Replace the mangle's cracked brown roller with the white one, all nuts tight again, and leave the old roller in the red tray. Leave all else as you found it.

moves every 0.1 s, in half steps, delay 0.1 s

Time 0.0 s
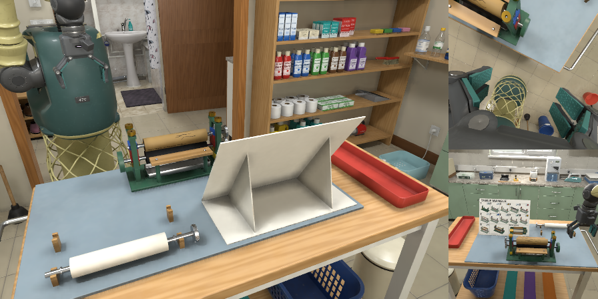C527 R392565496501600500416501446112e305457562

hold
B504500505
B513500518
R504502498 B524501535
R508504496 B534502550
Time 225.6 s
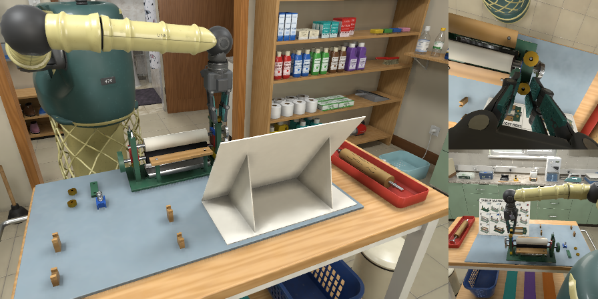C527 R497590496500600500599501516020e386519453

R500500500500606500500e499478507
R500500500498604499500
R500500500497604500500e501470511
R500500500499606502500
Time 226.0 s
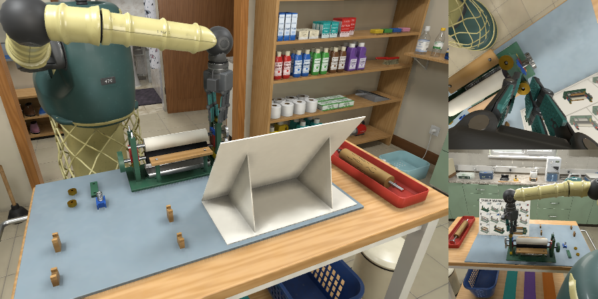C527 R497590496500600500587500450020e386515454

R500500500500604500500e500472513
R500500500498604499500e500472513
R500500500500606500500
R498500499499608502500e503464518
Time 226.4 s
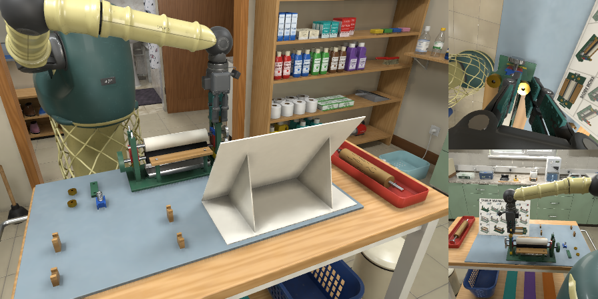C527 R497590496500600501517501401020e386507458

R498500499499608502500
R498500499499608502500e503462521
R498500499497610500500e503462524
R498500499497610500500
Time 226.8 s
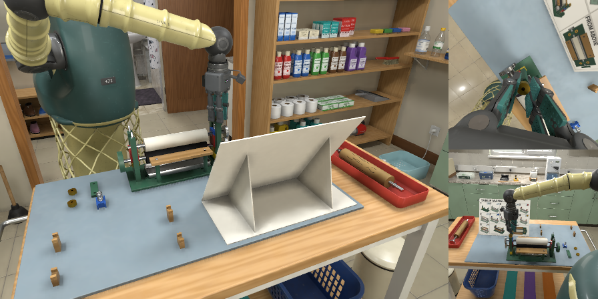C527 R497590496500600501440501420020e387499462

R498500499498608499500e506456531
R498500499499610502500e506458531
R498500499499610502500e509456536
R498500499497610500500e511452540
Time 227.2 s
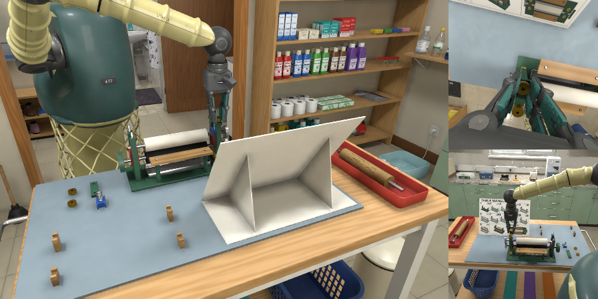C527 R497590496500600501401501489020e388489469

R498500499497612500500
R498500499499598502513e511458543
R498500499499558502500
R498498499499504502500
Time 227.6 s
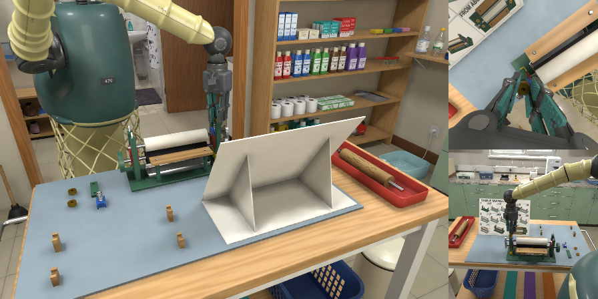C527 R497590496501600501419500559028e390482477

R498498499500444500500e494522476
R500500500500402500500e488542456
R500502500500388500500
R500502500500390500500e492546460
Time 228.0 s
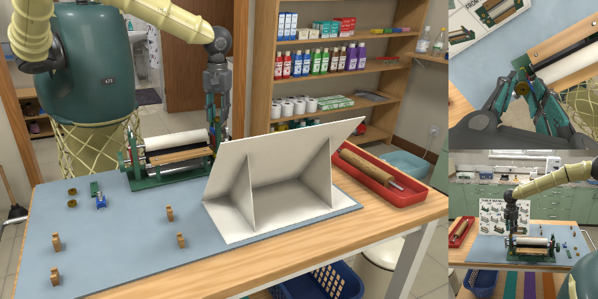C527 R497590496500600500404500526033e388486472

R502500504500392500500
R502500501502390501500e493548465
R500500500502390501500e493548468
R500502500500392500500e495544472
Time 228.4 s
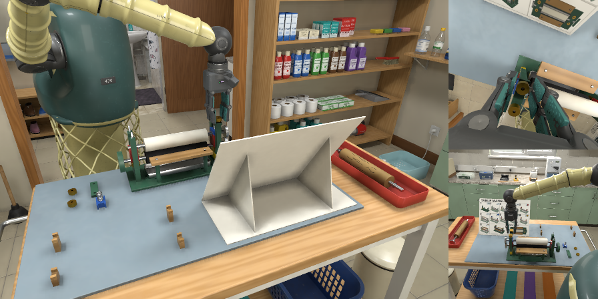C527 R497590496500600501421500439033e387498463

R502498501500392500500e497540476
R500500503502392501500
R499502502502392501500e498538480
R500500500500392500500e498538480
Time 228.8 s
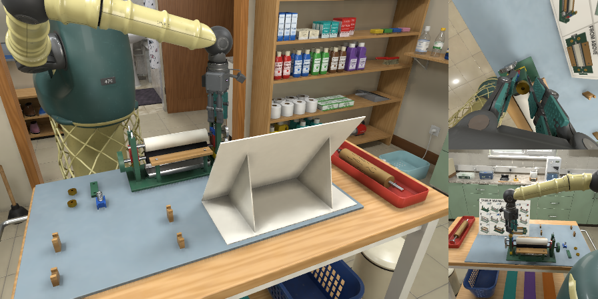C527 R497590496500600501479501402033e386504459

R500500500500394500500
R502500501500396500500e500532487
R500500503500396500500
R500500500500396500500e500532487
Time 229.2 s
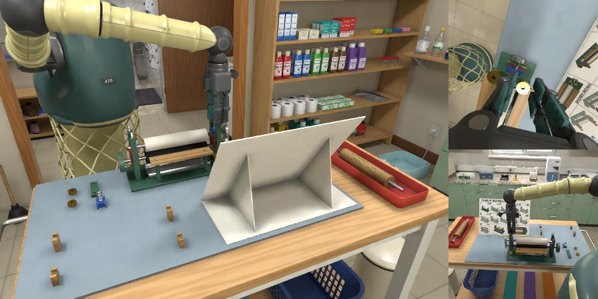C527 R497590495500600500555500416033e386512455

R500500500502396501500
R500500500502396501500e501530490
R502500501500396500500e501530490
R500500500500394500500
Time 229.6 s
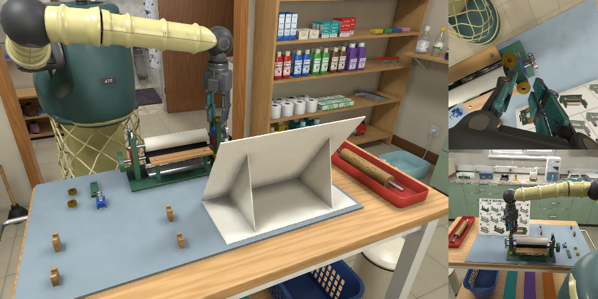C527 R497590495499600500599501489033e386519452

R500500500500396500500e502522494
R500500503500396500500e499528492
R500500503500394500500
R500500500502396501500e500522494
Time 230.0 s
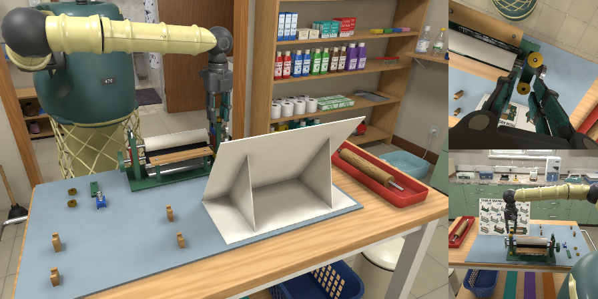C527 R497590495500600499579500562033e386524451

R500500500500422500500
R500500500500464500500
hold
hold
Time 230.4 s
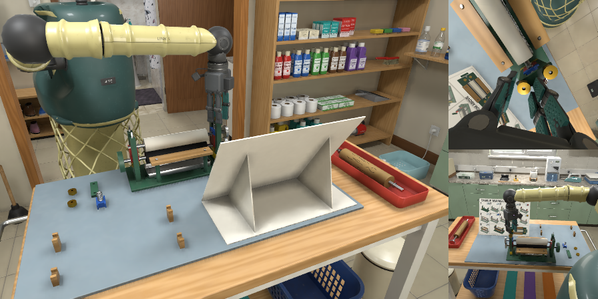C527 R497590495500600499543500590033e386526450

R500500503500500500485
R500500500500498500500
R500500500500502500500
R500500500500540500500e502496501
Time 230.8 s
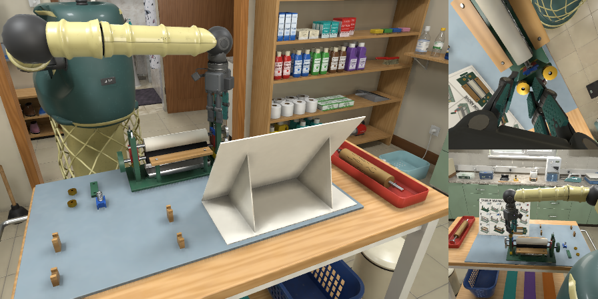C527 R497590495500600500543500590021e386526451

R500500500500580500500e500488503
R500500500500600500497e499482504
R500500500498604499500e502478507
R500500500497606500500e501476508
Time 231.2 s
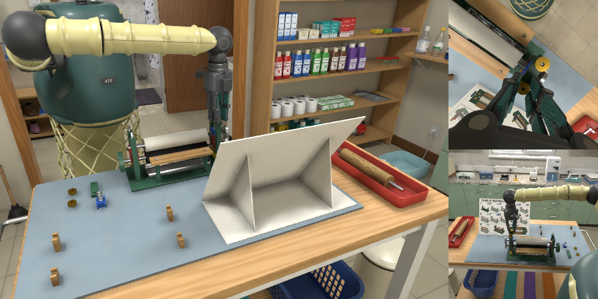C527 R497590495500600500585500552020e386522451

R500500500500606500500
R500500500500604500500e501476508
R500500500500604500500e502480507
R500500500499604502500
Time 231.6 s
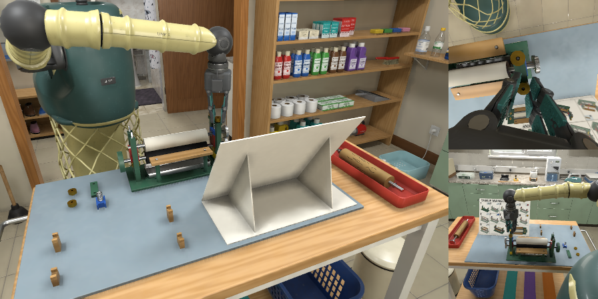C527 R497590495500600500597500477020e386517453

R500500500499604502500e501470511
R500500500497604500500e499474510
R500500500498606499500
R500500500500606500500e501468514
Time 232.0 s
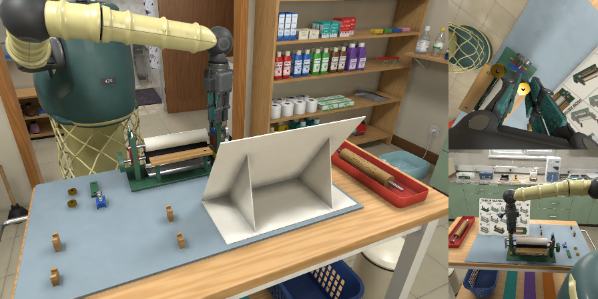C527 R497590496500600500553500415020e386511456

R500500500499604502500e501470514
R500500500499606502500
R498500499498608499500e502462520
R498500499498610499500e500466518
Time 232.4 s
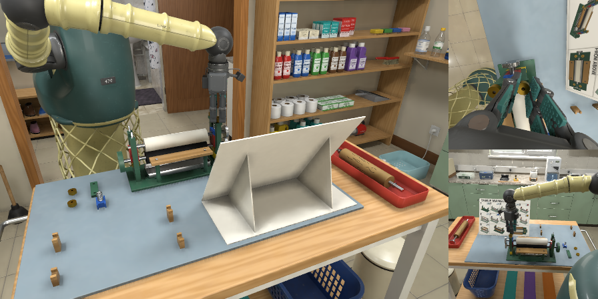C527 R497590496500600501487501401020e386505458

R498500499499610502500
R498500499499608502500e507458526
R498500499497608500500
R498500499498608499500e506458531
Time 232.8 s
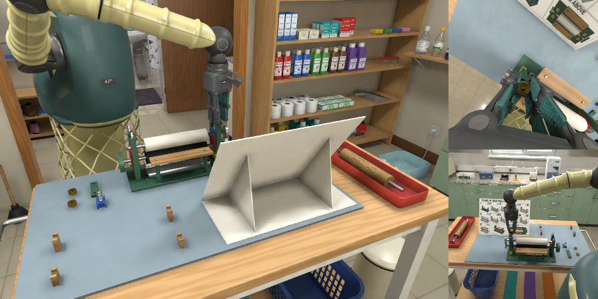C527 R497590496500600501419501442020e387497463

R498500499499610502500e507460532
R498500499499590502513
R498500499499552502500
R498500499499498502500e500502500
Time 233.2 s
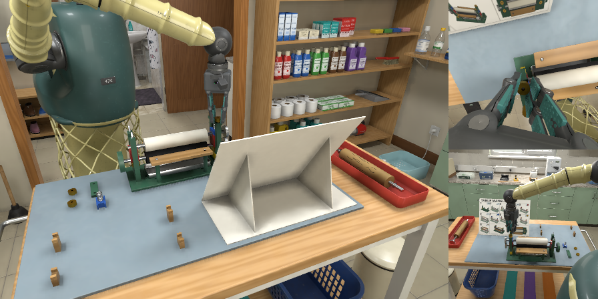C527 R497590496501600501402500518024e388487471

R500498500500440500500e494526476
R500500500500404500500e491540467
R500500500500392500500
R502500501500392500500e494544469
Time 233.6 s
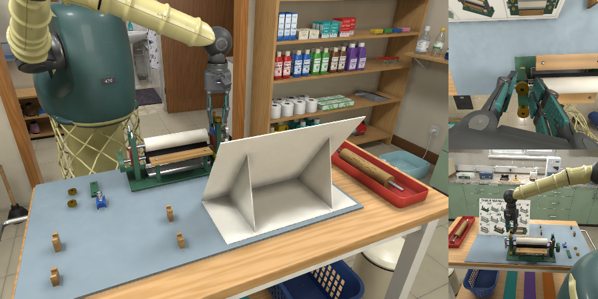C527 R497590495500600500402500482033e387492467

R502500501500392500500
R500502500502392501500e495544472
R499500502502390501500e496546473
R502500501500390500500
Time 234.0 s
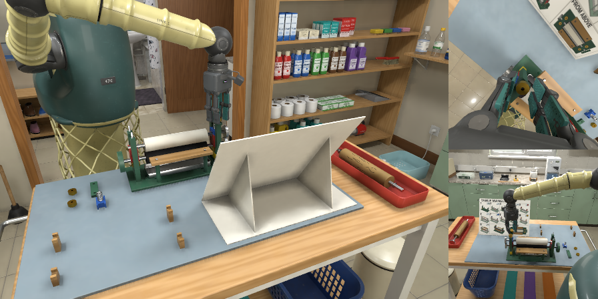C527 R497590495500600501455501411033e386504459

R502500501500394500500e499534483
R500500503500396500500
R500502500502396501500e499538483
R500500500500394500500
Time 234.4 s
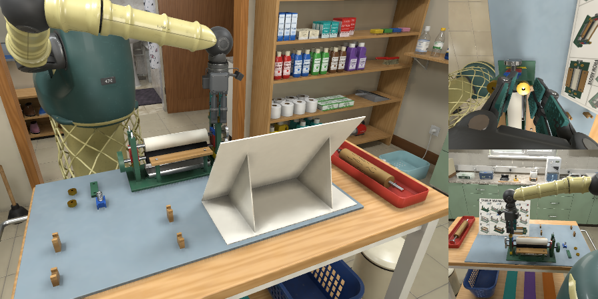C527 R497590496500600500532500405033e386511456

R500500500500396500500e500532487
R499500502500396500500
R500500503502396501500e501530490
R500500500502396501500
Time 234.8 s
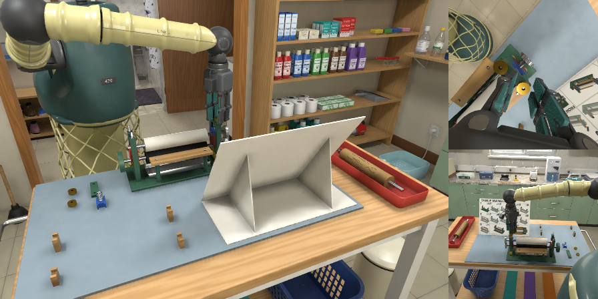C527 R497590495500600500589500455033e386517453

R500500500500396500500e499526492
R500498500500396500500e498528490
R500500503500396500500
R502502501500396500500e502524494
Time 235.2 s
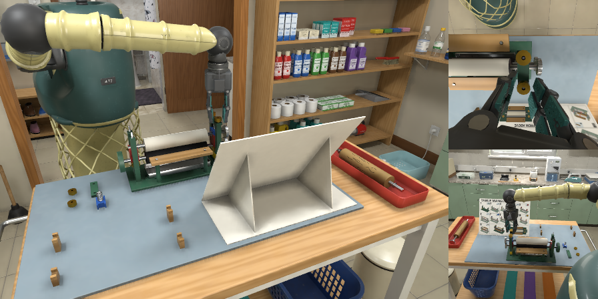C527 R497590496499600500598501521033e386521452

R502500501500396500500
R500500500502394501500e502526494
R500498500500394500500
R500502500500396500500e500522494
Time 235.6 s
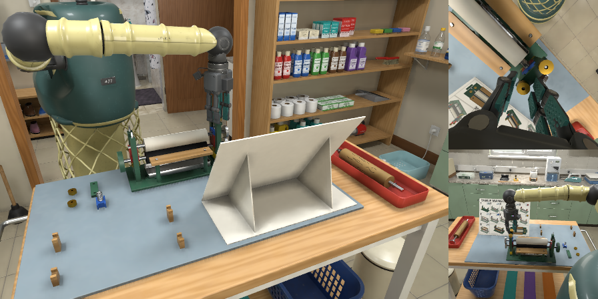C527 R497590495500600500555500583033e386526451

R500500503500398500500e500522494
R500500503502416501500
R500500500500456500500
hold
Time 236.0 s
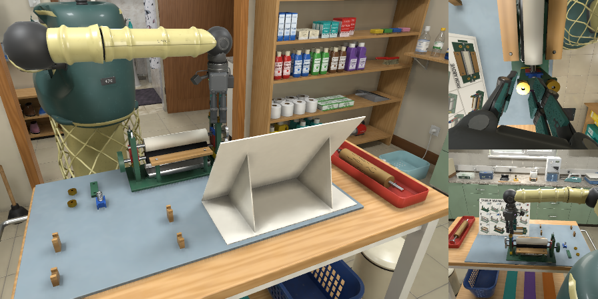C527 R497590495500600500482500598033e386530450

hold
R500498500500504500477
R500500500500514500500e504504501
R499500502500548500500
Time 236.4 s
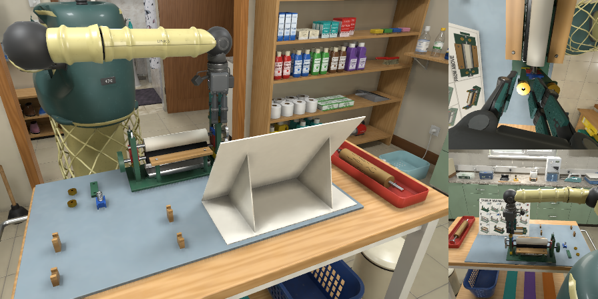C527 R497590495501600500482501598029e386529450

R500500500500584500500e502486504
R500500500500602500500e503484505
R500500500500604500500e499482504
R500500500500606500500e500480506
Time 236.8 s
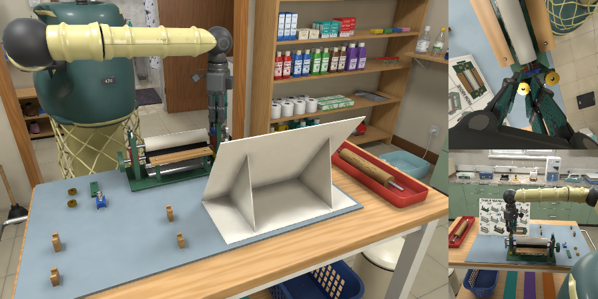C527 R497590495500600500542500591021e386526450

R500500500500606500500e500480506
R500500500497604500500e502478507
R500500500497604500500
R500500500500604500500e499474507
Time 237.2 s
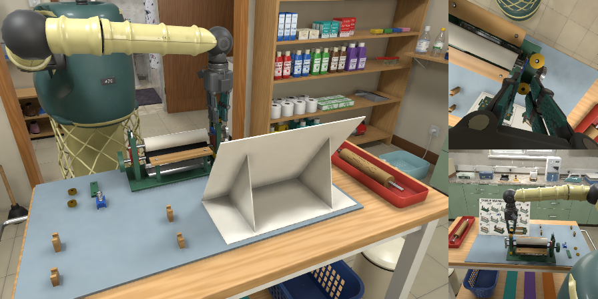C527 R497590495500600500590500543021e386523451

R500500500500604500500e498478506
R500500500499606502500e501478508
R500500500499606502500e501478508
R500500500497606500500
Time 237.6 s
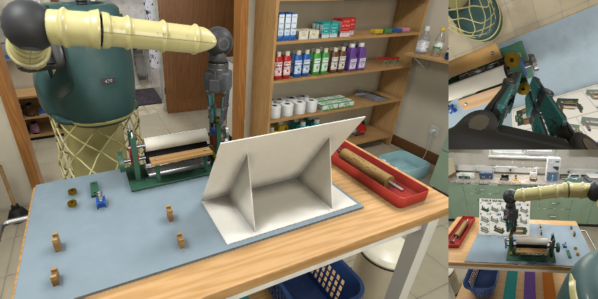C527 R497590495500600501591501459021e386517453

R500500500497606500500e500466513
R500500500499604502500e501472511
R500500500500604500500e500470513
R500500500499604502500e501470514
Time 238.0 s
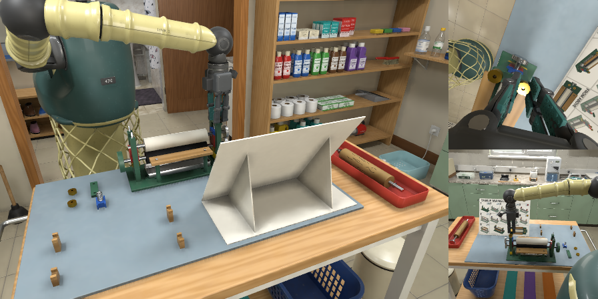C527 R497590496500600501536501407021e386510456

R500500500499606502500
R500500500497606500500e503464518
R498500499497608500500
R498500499499610502500e503460524
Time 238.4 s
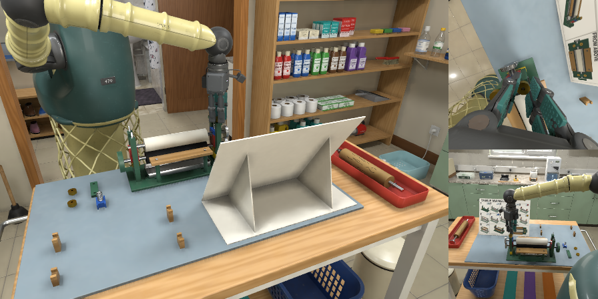C527 R497590496500600501468501405021e386505459

R498500499499610502500e505460525
R498500499497608500500e505458528
R498500499497604500500
R498500499499598502500e507458532
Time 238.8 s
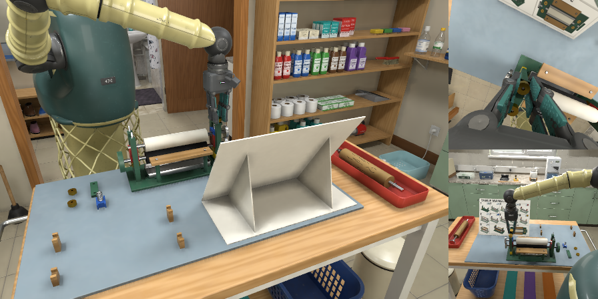C527 R497590496501600501406501467021e387494465

R498500499499592502500e508464531
R498500499499584502500
R498500499499582502500e510466532
R498500499499576502500
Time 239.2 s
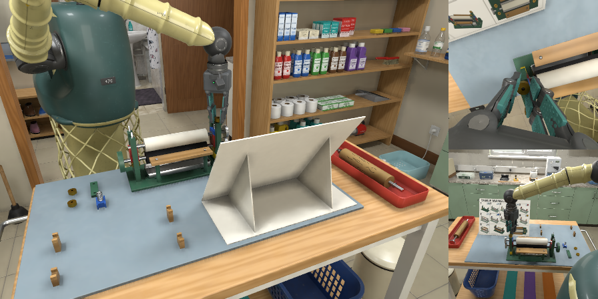C527 R497590496501600501403501524021e388488470

R500500500500470500500e498510490
hold
hold
hold
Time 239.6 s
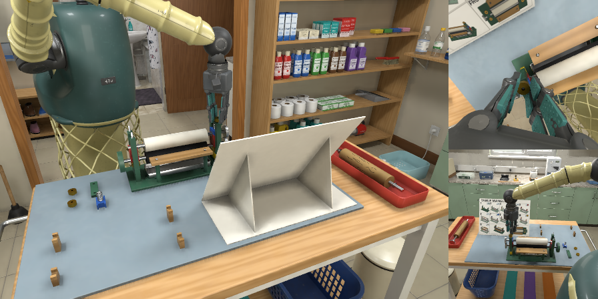C527 R497590496501600501404501527021e388488471

hold
R500500500500494500515
R500498500500492500500
R500498500500494500500
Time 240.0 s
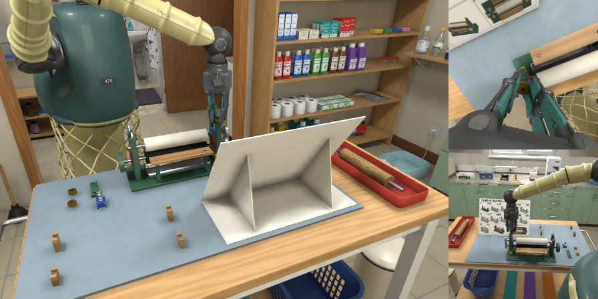C527 R497590496501600501404501526026e388488470

R497494500500500500500
R488478493500498500500
R473462482500494500500
R443470460500490500500e436484470
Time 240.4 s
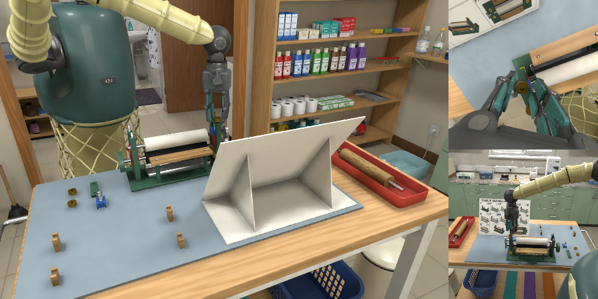C527 R496587494501600501403501523036e384485469

R412488439500484500503e411494451
R399498428500482500500e399498446
R394498427502482501504e395500451
R397498429500482503500e395502457
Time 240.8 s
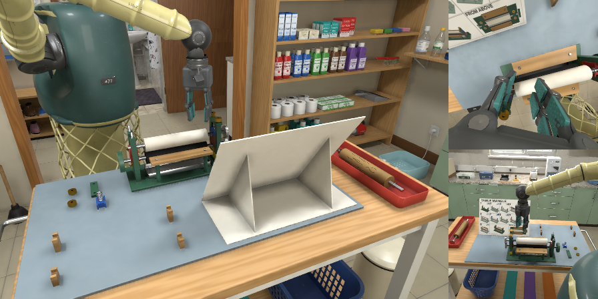C527 R480585483502600501401502514039e369484461

R397500429499482502500e394508458
R397500429499482502500e393510462
R397500429500484503500e394514468
R399500428500484503500e391516474
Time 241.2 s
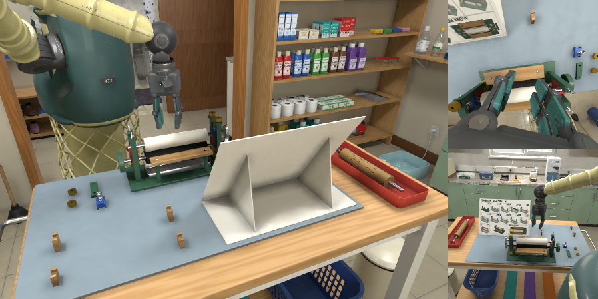C527 R456584465501600501400501499040e340486450

R399500428499482502504e390518478
R397498429499482502500e390522481
R399500428500482503500e392526485
R400512429500480503500e398532488
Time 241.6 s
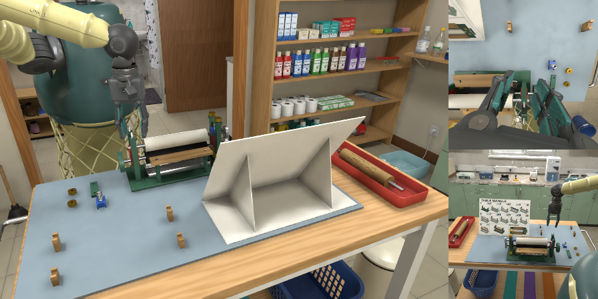C527 R437584451501600500401501488044e322490446

R406530434499480502500e408538488
R424562447499478502500e433546486
R446592462500478503505e463552482
R474612481500480503500e498550477
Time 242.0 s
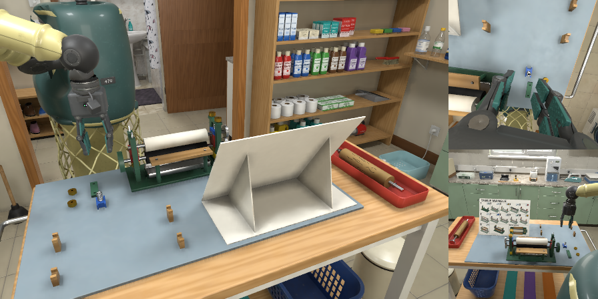C527 R416594436501600500404501470044e301501441

R494614495499482502500e519544477
R500602503497486500497e524538481
R500576503498490499500e519528487
R502542501e512518492
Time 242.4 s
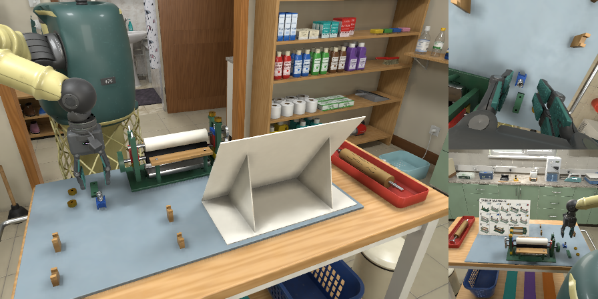C527 R414617434500600500409500459046e305510437

R500516500
R502502501
hold
hold
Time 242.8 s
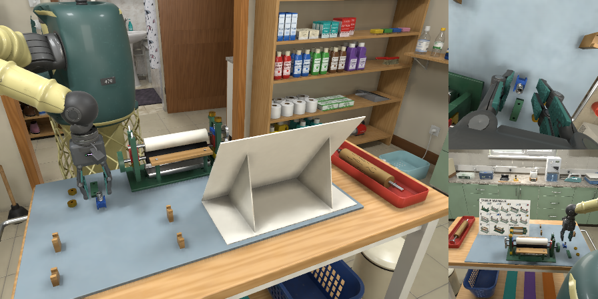C527 R414621434500600500409500458046e306511437

hold
R496510517500500500495
R491522532500500500494
R494536526
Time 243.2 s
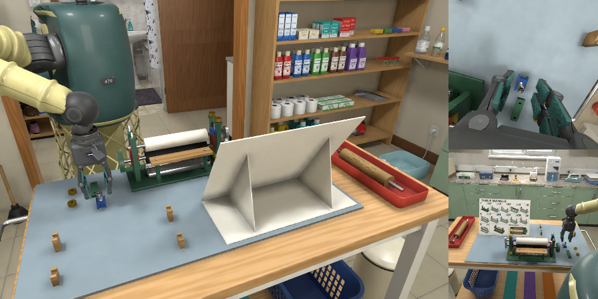C527 R413623438500600500409500458040e306511437

R499546510e515520492
R500544503e513524490
R500534500e511518493
Re507506498
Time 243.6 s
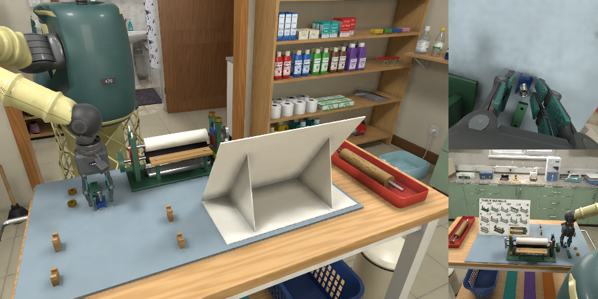C527 R413632439500600500409500458040e309514435

R500504503500500500503
hold
R500500500500500500472
hold
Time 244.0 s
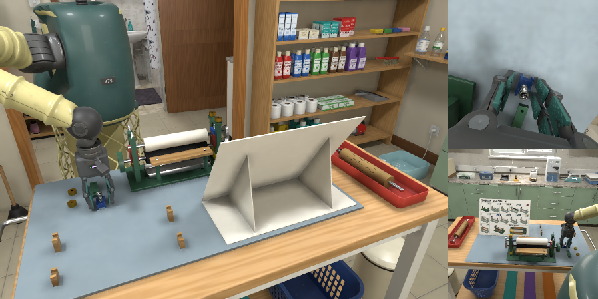C527 R413632439500600500409500458039e309515435

hold
hold
hold
hold
R502468501
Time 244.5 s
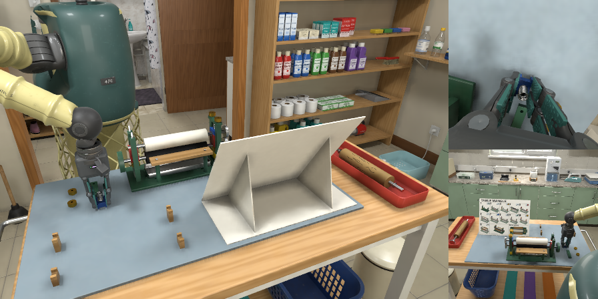C527 R413632439500600500409500458024e309515435

R502432501e480474512
R500396503e469462518
R499380502499500502500e466456521
R502368501e469450524
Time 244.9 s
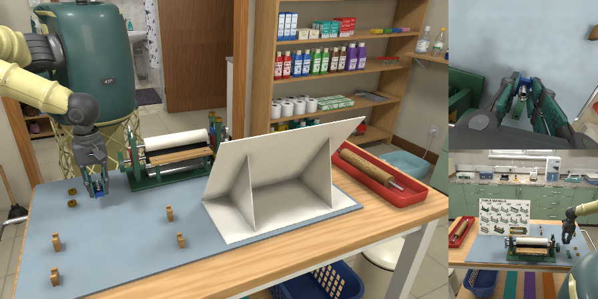C527 R413616439501600500409501458024e302507439

R505370504e477452525
R515376523e492450525
R527390549502502501500e509448523
R542422580e536448520
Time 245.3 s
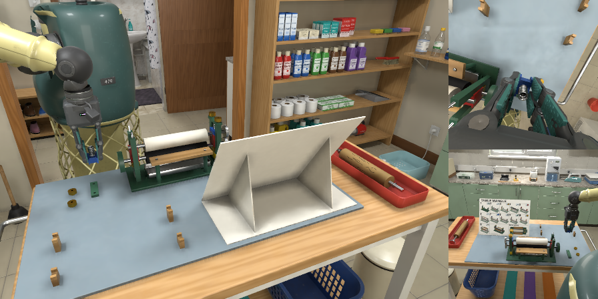C527 R414592441500600500409500458024e299499442

R554456603e558454515
R560484615e572458514
R558498611e576466512
R543512586e563480509
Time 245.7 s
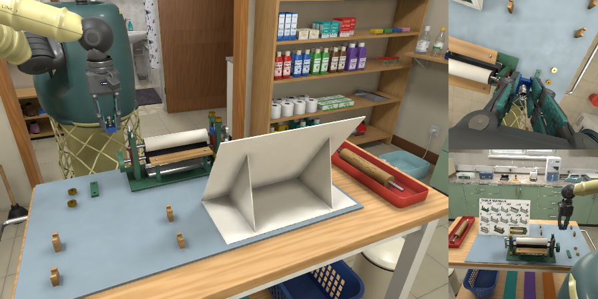C527 R424581461500600499409499459024e310489446

R527520554e544492503
R512516526e521500500
R504506508e505502497
hold
